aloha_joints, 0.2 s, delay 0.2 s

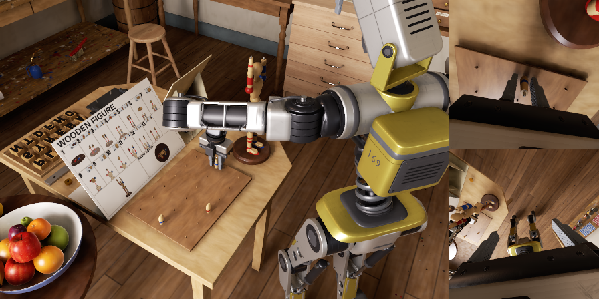R joints 151 18 -121 79 -34 98 -131, 393 -94 546, 0 0 -100, 0 -100 0, 110. L joints 81 65 -121 101 -104 52 -5, 368 349 27, 0 0 -100, -73 -68 0, 27. Torso joints 455. Base. Camera -551 577 983, 70 -20 -68, -27 -96 0
[1.406, 1.133, -2.113, 1.762, -1.810, 0.912, -0.094, 0.24, 2.641, 0.317, -2.111, 1.384, -0.592, 1.714, -2.292, 1.00, 0.455, 0.000, 0.000, 0.000]

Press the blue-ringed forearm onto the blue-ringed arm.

[1.405, 1.132, -2.113, 1.762, -1.813, 0.911, -0.092, 0.00, 2.641, 0.317, -2.111, 1.384, -0.592, 1.714, -2.292, 1.00, 0.455, 0.000, 0.000, 0.000]
